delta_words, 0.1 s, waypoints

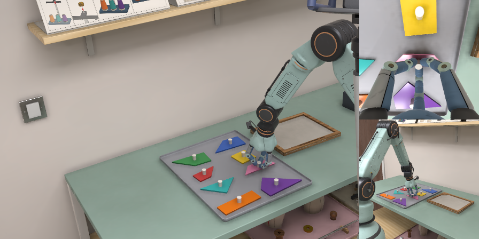R 210 932 1464, -12 97 23, 99 13 0, 8, tips 0 -13 146, 10 5 146, -11 6 146. Base. Camera 965, -4 45 89, 100 9 0

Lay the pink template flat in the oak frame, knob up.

R right 1 up 26 away 4 tipaway 0 close 8t500513493i482491489m519489488 B500500500
